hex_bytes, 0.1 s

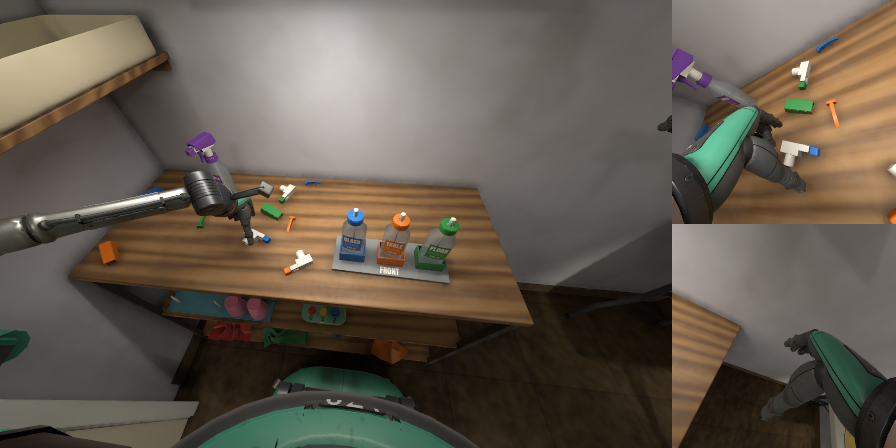R 543 195 306, 0 100 0, 28 0 96, 96, tips 15 -12 123, 21 106 124, 4 106 125, -13 107 122, -28 104 102. L -237 479 379, 4 100 -9, 20 -9 -97, 65, tips 15 8 124, 14 -99 126, 6 -43 74, -10 -40 66, -22 -39 59. Base. Camera 545, -1 78 62, 100 1 0

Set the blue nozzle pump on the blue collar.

8008008008008008000008008008008008008008008008008008008008008008008067F6832855814616543800800800800800800800800800800800800800800800800800800
